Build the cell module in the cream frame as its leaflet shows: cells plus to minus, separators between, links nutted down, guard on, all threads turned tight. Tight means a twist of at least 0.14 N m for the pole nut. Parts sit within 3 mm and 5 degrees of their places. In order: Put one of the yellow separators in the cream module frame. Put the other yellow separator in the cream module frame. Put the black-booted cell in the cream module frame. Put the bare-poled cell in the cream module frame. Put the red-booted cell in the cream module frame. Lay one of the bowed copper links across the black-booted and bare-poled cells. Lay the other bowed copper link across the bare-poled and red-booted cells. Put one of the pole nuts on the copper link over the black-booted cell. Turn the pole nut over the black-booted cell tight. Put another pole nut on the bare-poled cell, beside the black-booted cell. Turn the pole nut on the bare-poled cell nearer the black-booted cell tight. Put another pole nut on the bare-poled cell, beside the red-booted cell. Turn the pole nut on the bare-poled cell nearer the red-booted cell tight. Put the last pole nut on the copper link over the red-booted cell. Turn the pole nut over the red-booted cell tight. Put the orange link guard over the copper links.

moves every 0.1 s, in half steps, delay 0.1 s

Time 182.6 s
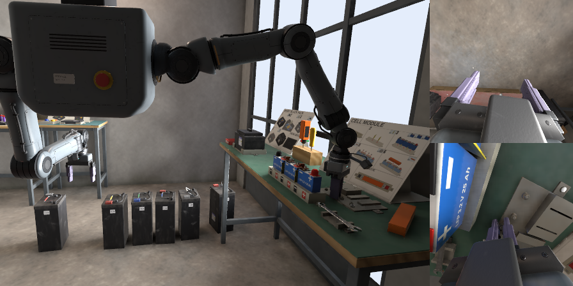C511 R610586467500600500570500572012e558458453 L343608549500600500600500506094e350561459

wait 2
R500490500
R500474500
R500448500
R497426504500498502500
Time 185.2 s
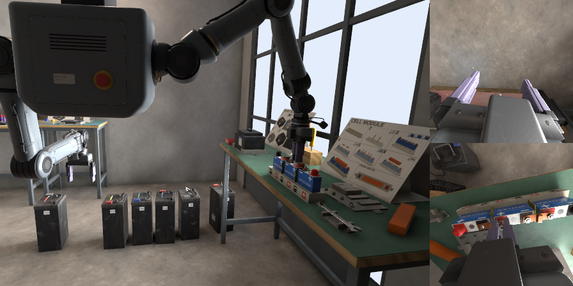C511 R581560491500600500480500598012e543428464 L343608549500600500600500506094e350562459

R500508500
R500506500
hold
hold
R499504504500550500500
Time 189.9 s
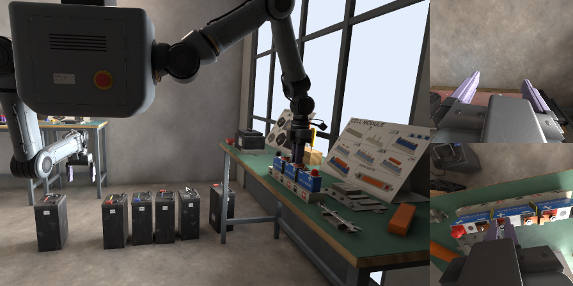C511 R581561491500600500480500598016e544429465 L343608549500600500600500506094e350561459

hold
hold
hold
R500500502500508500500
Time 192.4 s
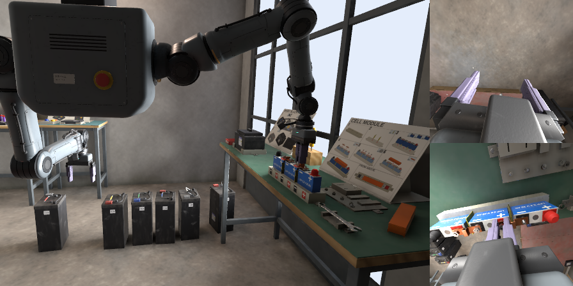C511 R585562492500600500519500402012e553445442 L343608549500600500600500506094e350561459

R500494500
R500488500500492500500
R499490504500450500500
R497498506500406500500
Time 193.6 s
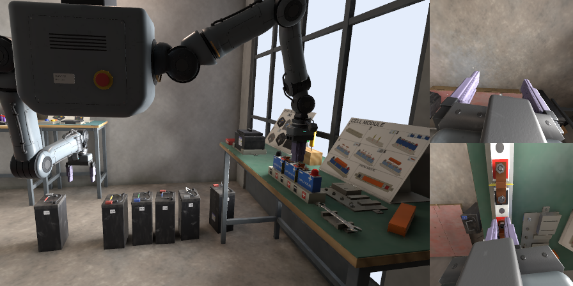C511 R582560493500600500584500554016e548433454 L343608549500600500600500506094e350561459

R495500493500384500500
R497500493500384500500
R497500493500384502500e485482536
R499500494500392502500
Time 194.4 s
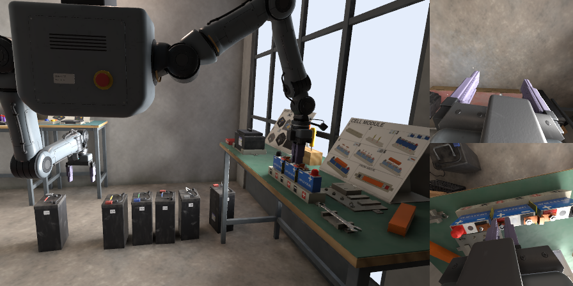C511 R581561491500600500480500598016e544429465 L343608549500600500600500506094e350561459

hold
R500500500
hold
hold
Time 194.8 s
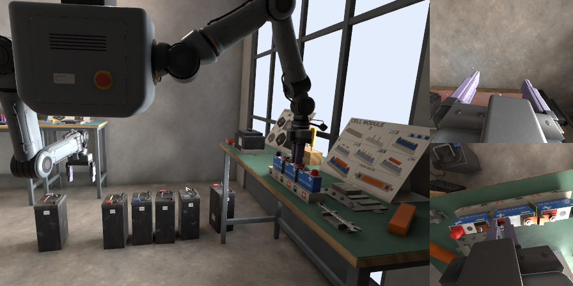C511 R581562491500600500480500598012e544429465 L343608549500600500600500506094e350561459

hold
R500500502500508498500
R499500504500550498500
R501500506500594500500
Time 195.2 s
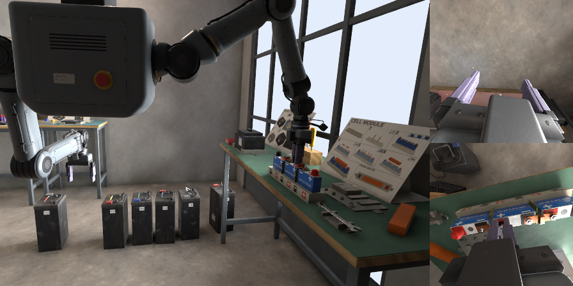C511 R581562491500600500497500600012e545430463 L343608549500600500600500506094e350561459

R503500508500612500500e514514470
R503500507500616500500e512516471
R505500507500616500500
R507500505500616500500
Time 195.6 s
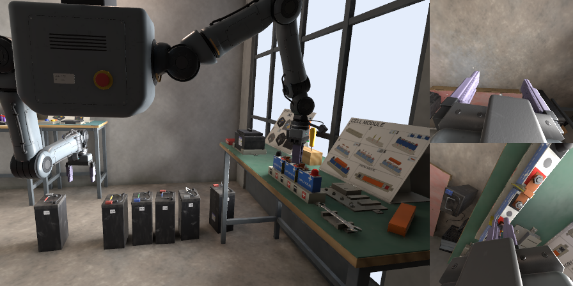C511 R582562493500600500575500566012e548434456 L343608549500600500600500506094e350562459

R508500503500616498500
R508500501500616498500
R508500501500616500500
R508500499500616500500e509520477
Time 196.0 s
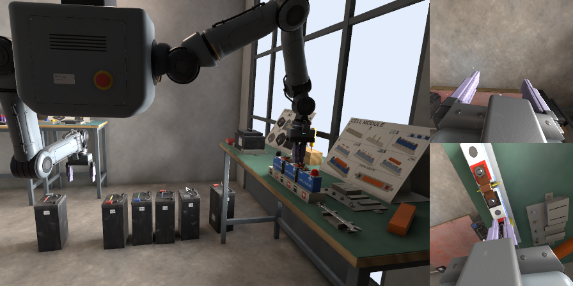C511 R584562493500600500598500482012e551439449 L343608549500600500600500506094e350562459

R507500497500616500500e507516479
R507500495500616500500
R505500495500616500500
R503500494500608500500
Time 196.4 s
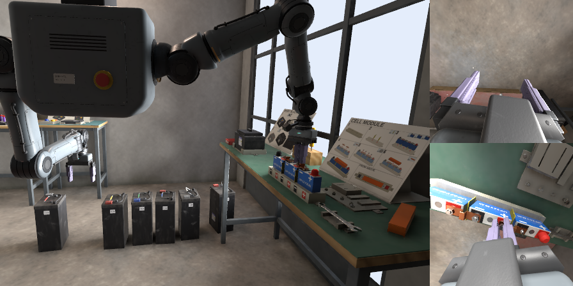C511 R585562492500600500547500412012e553444444 L343608549500600500600500506094e350561459

R501500496500566500500
R500500500500522500500
hold
hold
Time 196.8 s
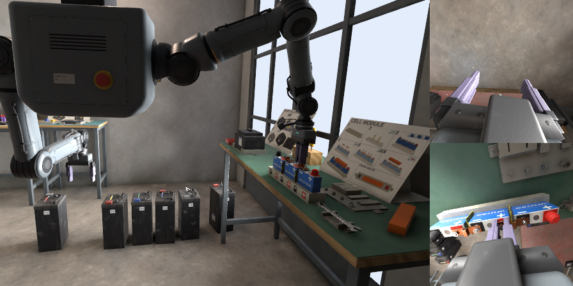C511 R585562492500600500520500402012e553445442 L343608549500600500600500506094e350561459

R500500500500500500510
R500500500500500500504
R500496500
R500490500
R500488502500474500500
R497494506500426500500
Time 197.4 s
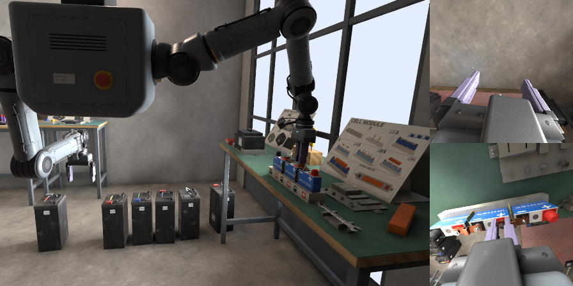C511 R585560492500600500528500404016e553444442 L343608549500600500600500506094e350561459

R495500507500394500500
R495500505500384500500
R495498503500382500500e490472529
R494500501500384500500
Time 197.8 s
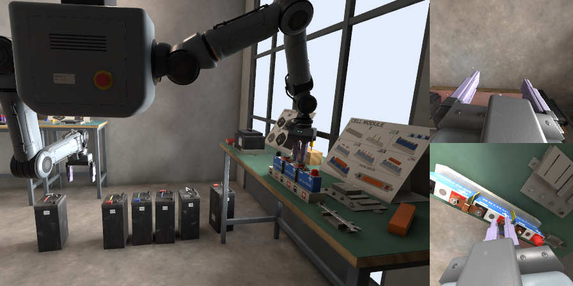C511 R584560493500600500591500458016e551439447 L343608549500600500600500506094e350561459

R492500503500384500500
R492500501500384500500
R494500497500384500500
R494500497500384500500e483476532
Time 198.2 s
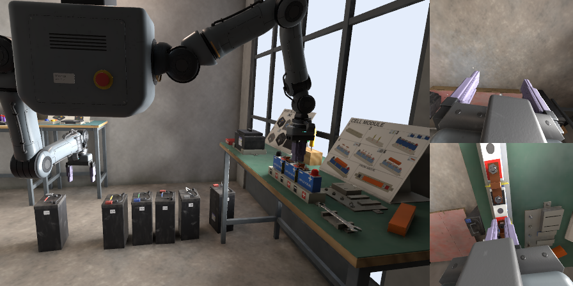C511 R583560493500600500589500545016e549434453 L343608549500600500600500506094e350561459

R495498495500384500500
R495500493500384500500
R497500492500384500500
R499500492500384500500e484482538
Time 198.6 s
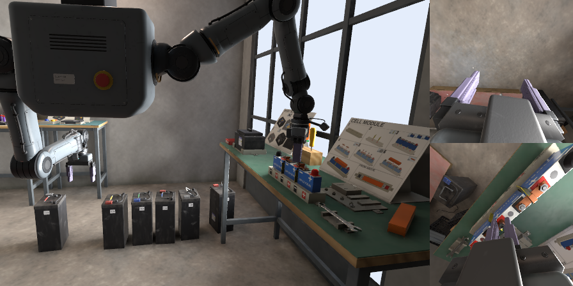C511 R582560492500600500520500598016e545429461 L343608549500600500600500506094e350562459

R501504496500412500500e489490533
R500510498500460500500
R500510500502490500500
hold
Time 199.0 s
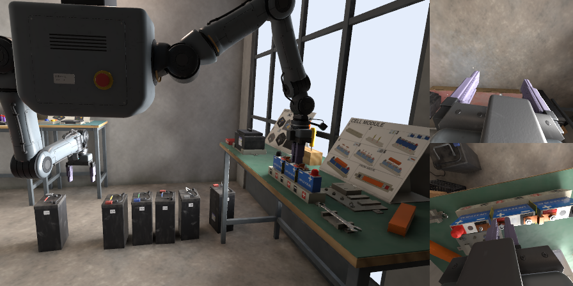C511 R581562491500600500480500598016e544429465 L343608549500600500600500506094e350561459

R500500500500502500484
R500500500
hold
hold
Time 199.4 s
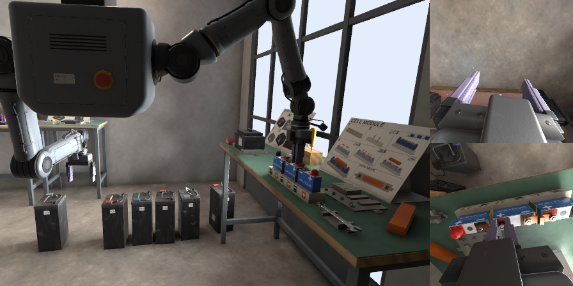C511 R582562491500600500481500598016e544429465 L343608549500600500600500506094e350561459

hold
hold
R500500502500526500500
R499500506500574500500
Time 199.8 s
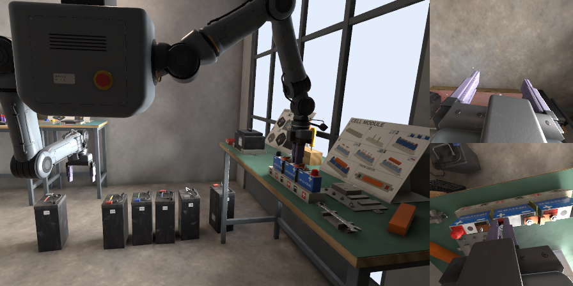C511 R582562491500600500489500599012e544429464 L343608549500600500600500506094e350561459

R501500506500606500500
R503500507500614500500e514516470
R503500507500616500500
R505500507500616500500
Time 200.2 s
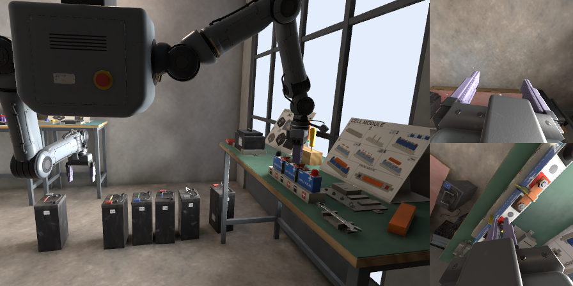C511 R582562493500600500567500574012e548433457 L343608549500600500600500506094e350561459

R507500505500616500500
R508500503500616500500
R508500501502616500500
R508500501500616500500e509520477
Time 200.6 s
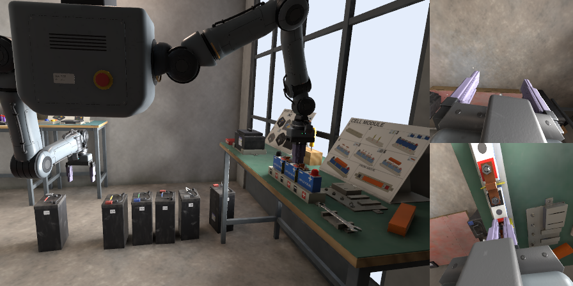C511 R583562493500600500600500493012e551438450 L343608549500600500600500506094e350561459

R508502499500616500500e507516481
R507500497500616498500e507520477
R507500497500616500500
R505502495500614500500
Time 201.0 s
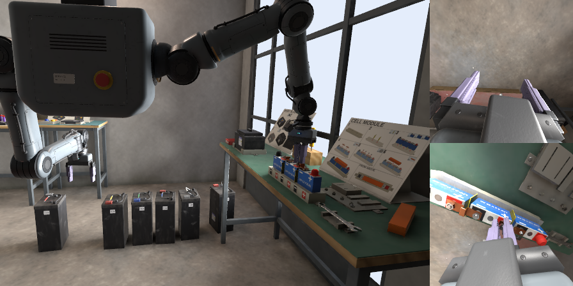C511 R585562493500600500557500418012e553443445 L343608549500600500600500506094e350562459

R503500496500588500500
R502500498500542500500
hold
hold
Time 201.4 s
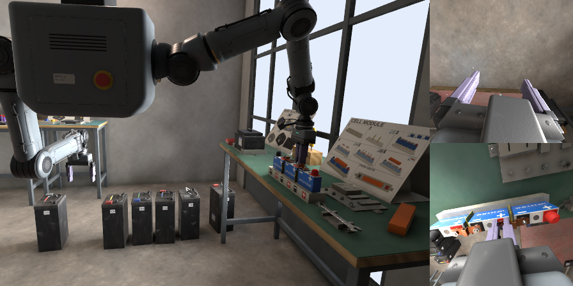C511 R585562492499600500520500402012e553445442 L343608549500600500600500506094e350561459

R500500500500500498510
R500500500500500498504
hold
R500494500
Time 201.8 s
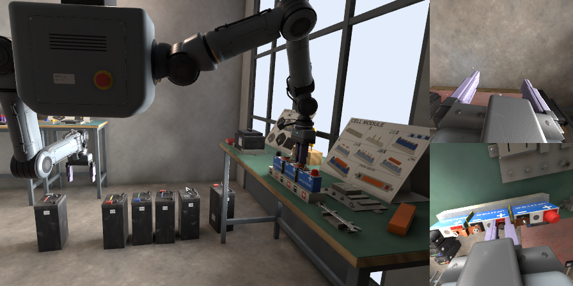C511 R585562492500600500520500402018e553445442 L343608549500600500600500506094e350561459

R500488500500492500500
R499490504500450500500
R497496506500406500500
R495500505500388502500
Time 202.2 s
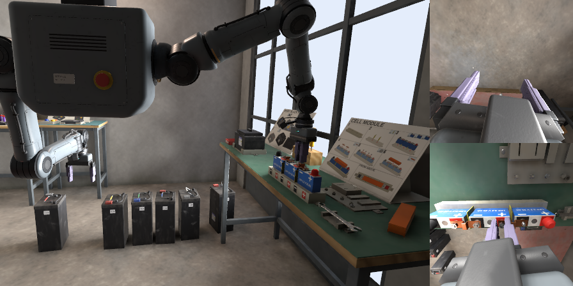C511 R585560493500600500554500416016e552442444 L343608549500600500600500506094e350561459

R493500505500384502500e492476529
R495500503500384500500
R493500503500384500500
R492500501500384500500
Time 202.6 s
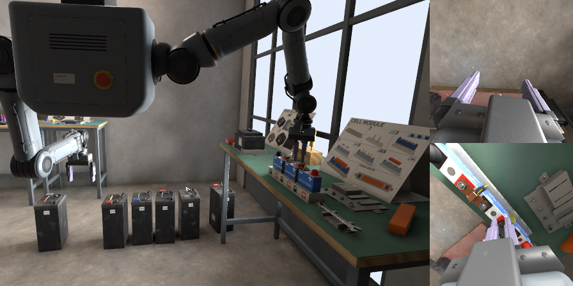C511 R584560494500600500599500490016e550437450 L343608549500600500600500506094e350561459

R492500499500384500500
R492500497500384500500e483474532
R495498495502384500500e483474534
R495498495500384500500
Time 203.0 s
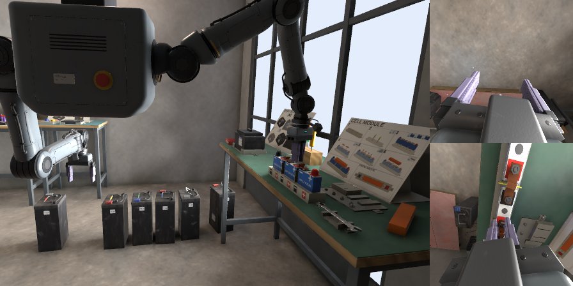C511 R582560493500600500570500572016e547432456 L343608549500600500600500506094e350561459

R497500493500384500500
R497502493500384500500
R499500494500392500500
R501506496500434500500
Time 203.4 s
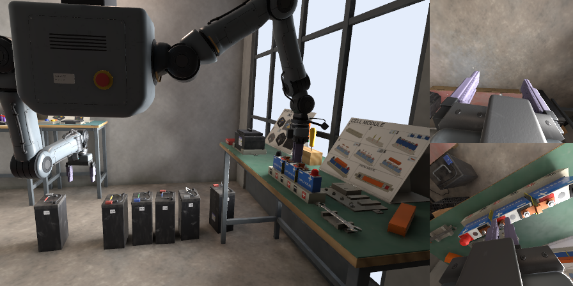C511 R581560492500600500490500599016e544428463 L343608549500600500600500506094e350561459

R500512498500478500500
R500510498
R500504500500500500484
hold
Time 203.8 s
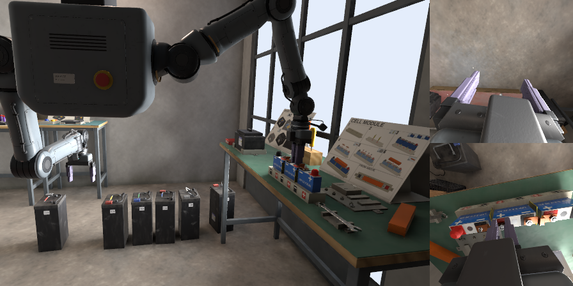C511 R581562491500600500480500598016e544429465 L343608549500600500600500506094e350561459

R500500500
hold
R500500502500510500500
R499500504500550500500e506506489
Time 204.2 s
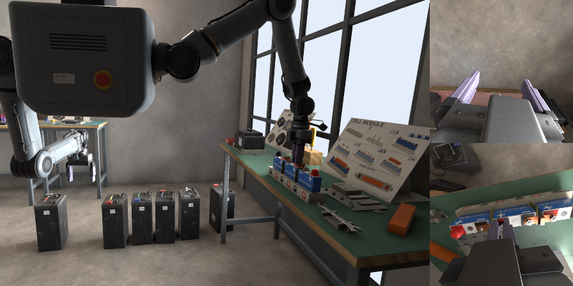C511 R582562491500600500483501599012e544429464 L343608549500600500600500506094e350561459

R501502506502594500500
R503502508502612500500
R503502507500616500500
R505502507500616500500e514520472
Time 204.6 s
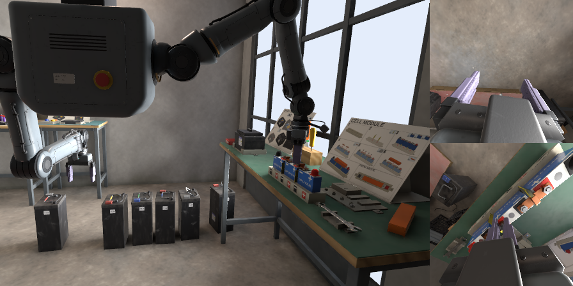C511 R582562493500600500558500581012e547433457 L343608549500600500600500506094e350561459

R505502505500616500500
R507502505500616500500
R508502503500616500500
R508502501500616498500
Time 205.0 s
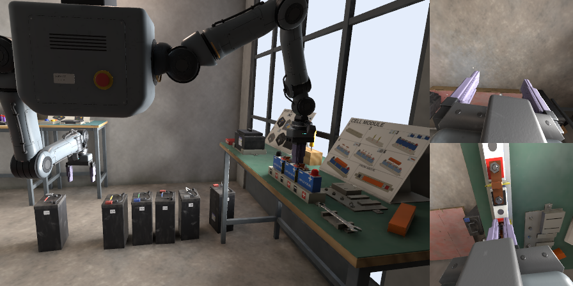C511 R583562493500600499600501505012e550438451 L343608549500600500600500506094e350561459

R508502499500616498500
R507502497502616500500e507518477
R507502497500616500500
R505502495500616500500
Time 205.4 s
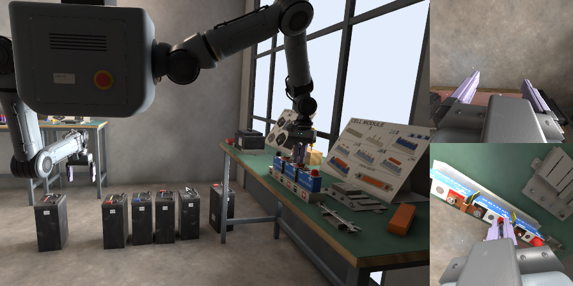C511 R585562493499600500566500425012e552442446 L343608549500600500600500506094e350561459

R505502495500608498500
R503502496500568498500
hold
R500502500500502500500
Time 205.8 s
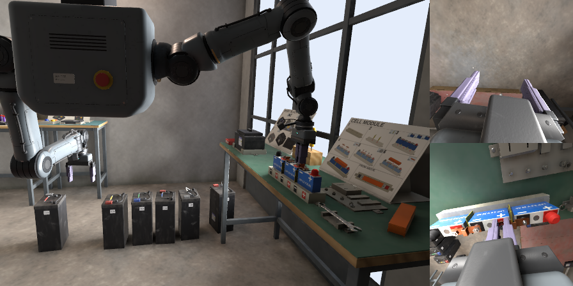C511 R585562492500600500519500402012e553445442 L343608549500600500600500506094e350561459

hold
R500502500500500500510
R500502500500500500504
R500500502
R500494502
R500486502500490498500
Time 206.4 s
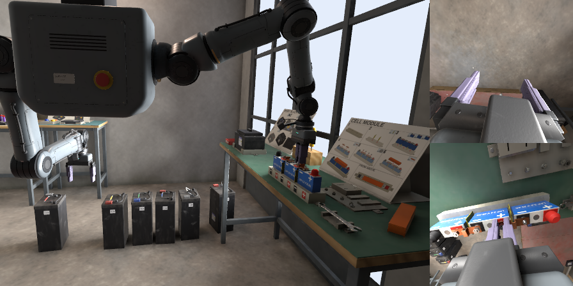C511 R585562492500600500519500402014e553445442 L343608549500600500600500506094e350561459

R500488502500448498500
R499496504500406500500
R497500506500388502500
R495500505500384500500
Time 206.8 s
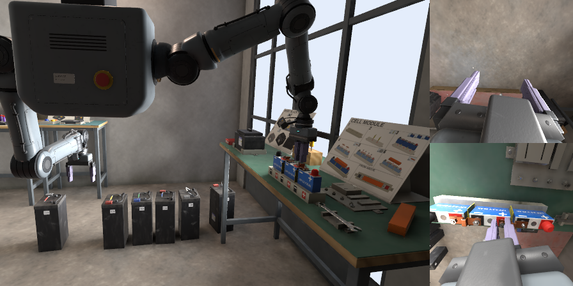C511 R585560493500600500563500423016e552441445 L343608549500600500600500506094e350561459

R493500503500384500500e488472531
R492500501500384500500
R492500501500384500500
R494500499500384500500
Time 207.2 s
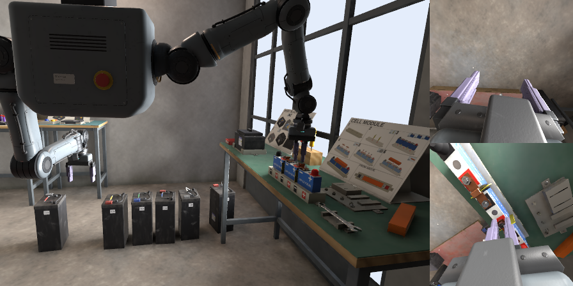C511 R583560493500600500600500501016e549436451 L343608549500600500600500506094e350562459

R494500497500384500500
R492498497500384500500
R493500495500384500500e485476534
R497500493500384500500e484478538
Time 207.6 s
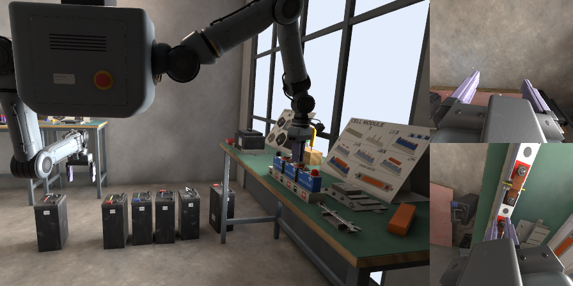C511 R582560493500600500561500579016e546431458 L343608549500600500600500506094e350561459

R499500494500384500500
R499500494500392500500
R499508496500434500500
R500514498502478500500
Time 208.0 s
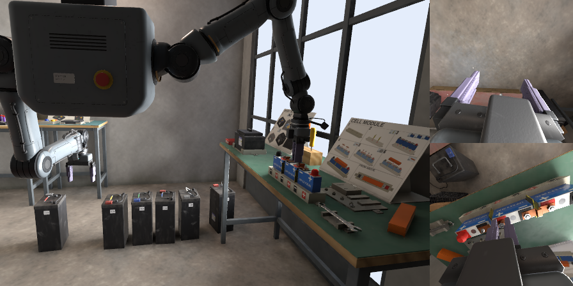C511 R581560491500600500484501599016e544428465 L343608549500600500600500506094e350561459

hold
R500502500500502500484
hold
hold
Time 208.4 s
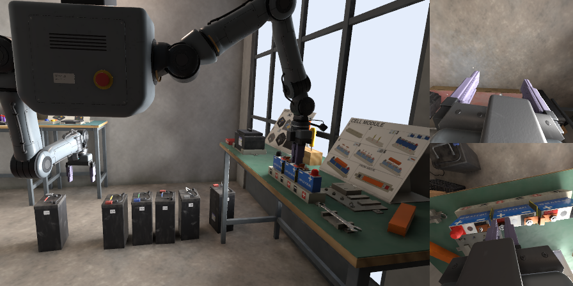C511 R581562491500600500480500598016e544429464 L343608549500600500600500506094e350561459

hold
R500502502500508500500
R499502504500548500500
R501502506500594500500e512512475
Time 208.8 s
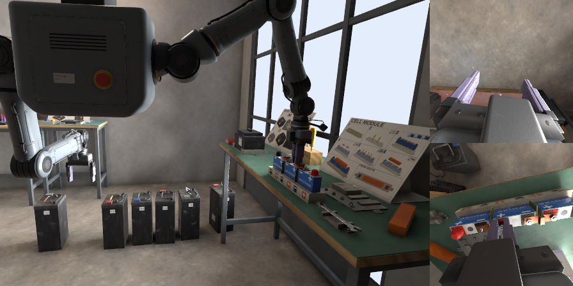C511 R581562491500600500488500599012e545430463 L343608549500600500600500506094e350561459

R503502508500614500500
R503502507500616500500
R505502507502618500500
R507502505502618500500
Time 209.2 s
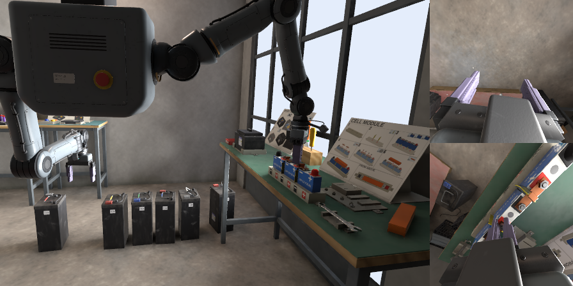C511 R582562493500600500567500575012e548434456 L343608549500600500600500506094e350561459

R508502503500618500500
R508502503500618500500e511522477
R508502501500616500500
R508502499500616500500
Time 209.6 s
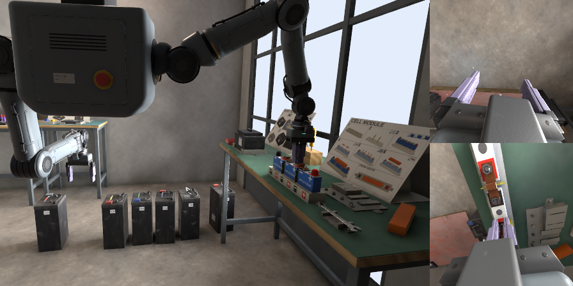C511 R583562493500600500600500494012e551439450 L343608549500600500600500506094e350561459

R507502497500618500500
R507502497500618500500
R505502495500616500500
R503502494500608498500
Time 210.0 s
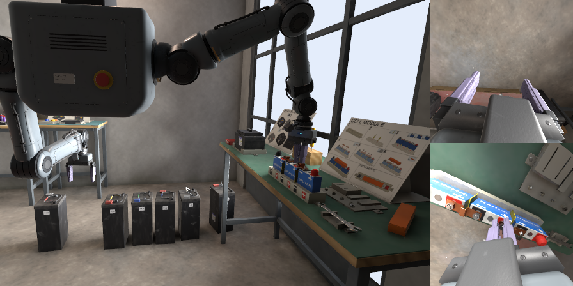C511 R585562493500600500557500418012e553444444 L343608549500600500600500506094e350561459

R503502496500566498500
R500502500500522500500
hold
hold
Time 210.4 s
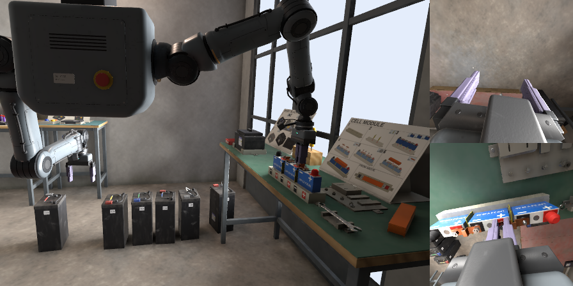C511 R585562492500600500519500402012e553446442 L343608549500600500600500506094e350561459

R500502500500500500510
R500502500500500500504
R500500500
R500494502
R500486502500490500500
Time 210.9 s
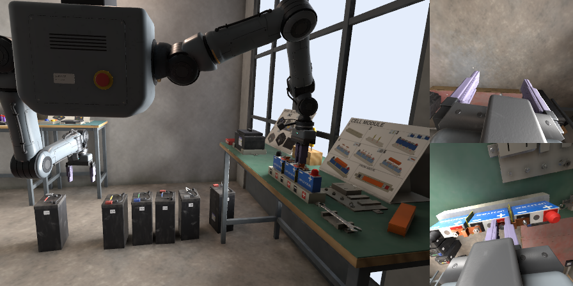C511 R585562492500600500519500402016e553445442 L343608549500600500600500506094e350561459

R500488502500450500500
R499494504500406500500e491474521
R495500505500386500500
R493500505500384500500
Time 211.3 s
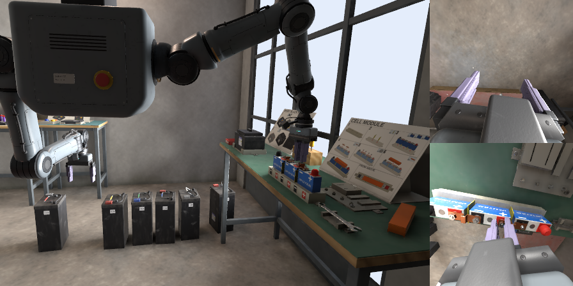C511 R585560493500600500572500430016e552441446 L343608549500600500600500506094e350561459

R493500503500384500500
R493500503500384500500
R492500501500384500500
R492500499500384500500e486474530
